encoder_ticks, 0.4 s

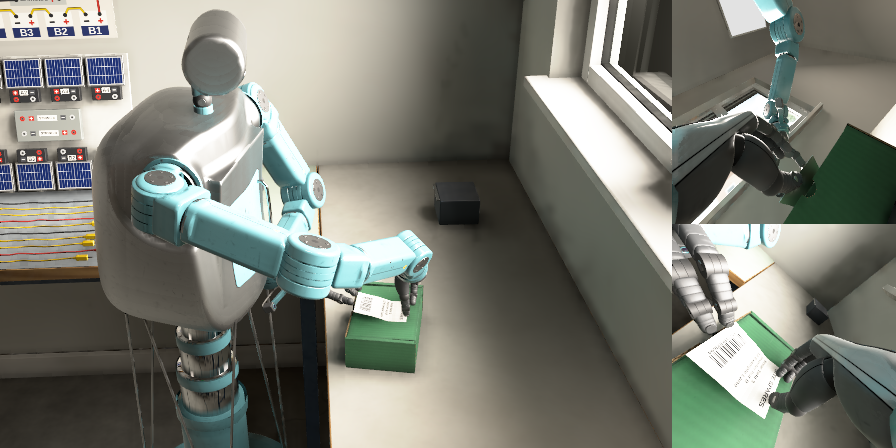R joints 87 19 -105 81 108 -40 -41, 468 19 894, 0 1 -100, -2 100 1, 25, tips 13 29 124, 20 68 126, 4 70 125. L joints 27 27 -97 111 -87 -77 85, 349 1 917, 91 -15 -39, -32 36 -88, 32, tips 14 -23 124, 21 -69 126, 4 -69 126. Torso joints 336. Base. Camera 659 -1433 1898, -20 85 -48, 98 22 -2
3033,2261,857,2970,3282,1597,1578,25,13,29,124,20,68,126,4,70,125,2356,2358,941,3313,1060,1177,3014,32,14,-23,124,21,-69,126,4,-69,126,336,0,0,2048

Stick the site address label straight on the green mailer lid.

3022,2261,853,2962,3280,1599,1569,34,14,22,125,22,71,126,4,71,126,2350,2359,938,3328,1054,1174,2999,30,14,-24,124,21,-70,126,4,-70,126,336,0,0,2048
